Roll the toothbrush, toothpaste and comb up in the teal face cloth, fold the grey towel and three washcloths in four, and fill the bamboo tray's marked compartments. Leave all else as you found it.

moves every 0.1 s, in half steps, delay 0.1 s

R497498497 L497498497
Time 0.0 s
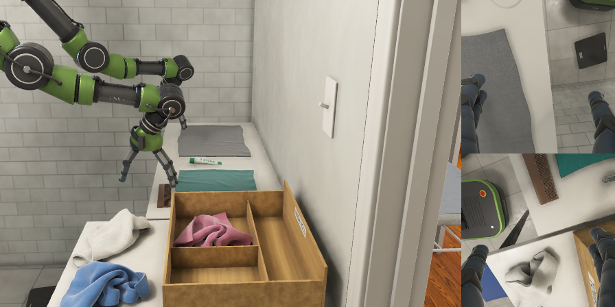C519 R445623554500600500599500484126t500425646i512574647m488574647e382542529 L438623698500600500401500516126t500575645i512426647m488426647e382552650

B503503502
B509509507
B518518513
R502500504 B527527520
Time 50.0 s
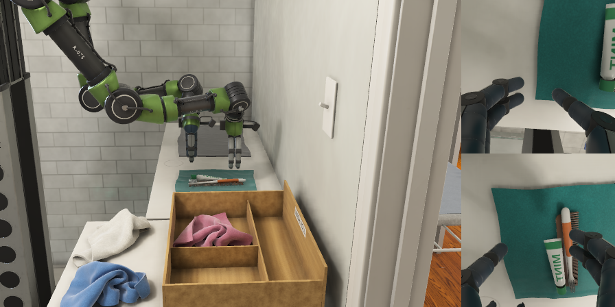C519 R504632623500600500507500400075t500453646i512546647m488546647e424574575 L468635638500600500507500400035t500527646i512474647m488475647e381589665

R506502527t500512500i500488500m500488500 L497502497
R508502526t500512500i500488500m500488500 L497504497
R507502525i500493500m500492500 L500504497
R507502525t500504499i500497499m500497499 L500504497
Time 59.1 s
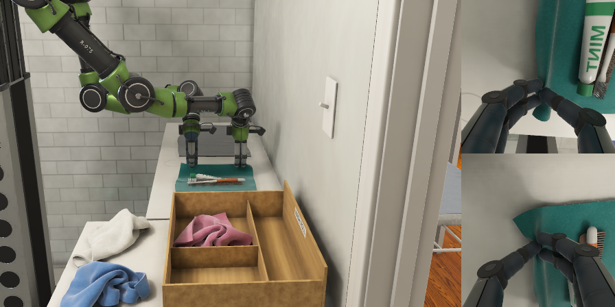C519 R510638631501600500507500400000t500495645i512507646m488507646e432568580 L469637629500600500507500400000t500510644i512497646m488498647e382589664

R502474462 L501472457
R501478460 L501478457
R500484462 L501482460
R500488465 L500486465
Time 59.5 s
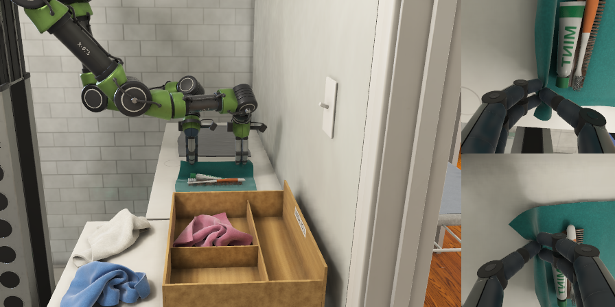C519 R510634625501600500507500400000t500495645i512507646m488507646e430570577 L469633622500600500507500400000t500510644i512497646m488498647e385588662

R500492476 L499492475
hold
L498498496
hold
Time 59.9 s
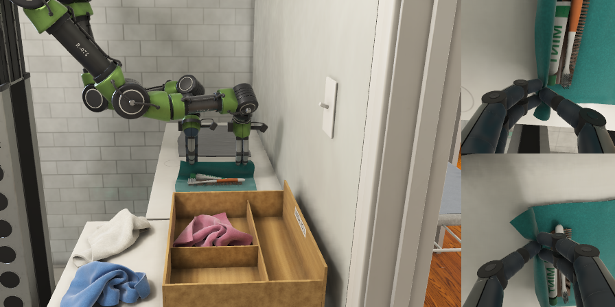C519 R511633621501600500507500400000t500495645i512507646m488507646e430571575 L470632618500600500507500400000t500510644i512497646m488498647e386588661

hold
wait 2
R500500492507500501500 L498500490507500501500
R499502483513500501500 L499502480514500502500
R500506473520500502500 L500506470520500502500
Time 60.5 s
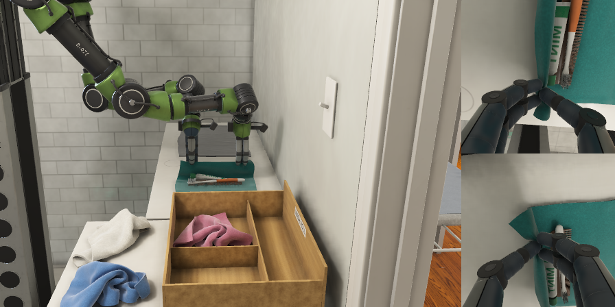C519 R511633621500600501507501400000t500495645i512507646m488507646e430571575 L470632618500600501507501400000t500510644i512497646m488498647e387588661

R501508469526500502500 L501508463526500502500
R503512464528500501500 L501512460528500501500
R503514464530500503500 L501514460531500501500t500472483
R501516466530500503500 L498520463531500501500
